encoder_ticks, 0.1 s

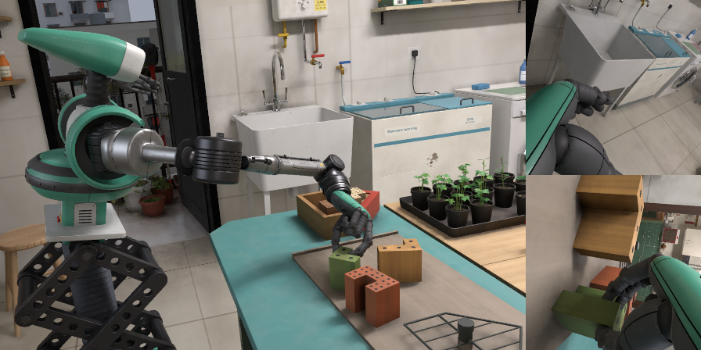R joints 100 59 -107 80 45 -108 61, 479 -541 855, -65 -40 -64, 52 -85 0, 25, tips 15 26 124, 24 66 125, 6 66 125, -10 40 65, -21 39 58. L joints 4 50 84 131 78 -102 79, 323 485 1175, 76 -47 -45, -50 -87 7, 96, tips 15 12 123, 21 -106 124, 4 -106 125, -13 -107 122, -28 -104 102. Torso joints 188. Base. Camera -53 -1352 1324, 38 88 -28, 90 -42 -8
3191,2724,830,2953,2557,824,2738,25,15,26,124,24,66,125,6,66,125,-10,40,65,-21,39,58,2099,2614,3001,3535,2931,884,2947,96,15,12,123,21,-106,124,4,-106,125,-13,-107,122,-28,-104,102,188,0,0,2048

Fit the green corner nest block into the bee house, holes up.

3191,2724,831,2953,2557,824,2738,9,17,44,119,23,58,123,6,57,122,-10,40,62,-20,40,55,2099,2614,3001,3535,2931,884,2947,96,15,12,123,21,-106,124,4,-106,125,-13,-107,122,-28,-104,102,188,0,0,2048
